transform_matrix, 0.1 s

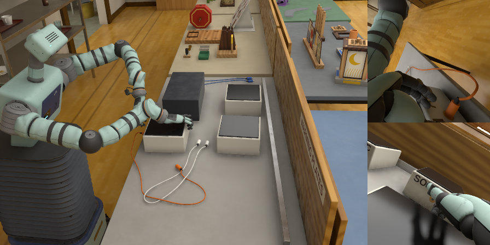R 735 38 61, 26 30 -92, 97 -7 25, 0, tips 54 81 67, 19 68 88, 4 70 93. L 554 42 92, 29 -2 -96, 6 100 -1, 29, tips 13 -18 105, 20 -60 105, 5 -60 106. Base. Camera 975 -1342 934, -14 85 -51, 99 13 -6
right matrix: -0.010 0.967 0.256 0.735 0.952 -0.069 0.297 0.038 0.305 0.247 -0.920 0.061; gripper: 0.000; thumb: 0.054 0.081 0.067; index: 0.019 0.068 0.088; middle: 0.004 0.070 0.093
left matrix: -0.955 0.055 0.293 0.554 0.051 0.998 -0.021 0.042 -0.293 -0.005 -0.956 0.092; gripper: 0.029; thumb: 0.013 -0.018 0.105; index: 0.020 -0.060 0.105; middle: 0.005 -0.060 0.106
base: 0.000 0.000 0.000

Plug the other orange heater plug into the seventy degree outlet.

right matrix: -0.010 0.967 0.256 0.736 0.952 -0.069 0.297 0.038 0.305 0.247 -0.920 0.062
left matrix: -0.951 0.038 0.308 0.553 0.032 0.999 -0.025 0.050 -0.309 -0.014 -0.951 0.098; thumb: 0.013 -0.019 0.104
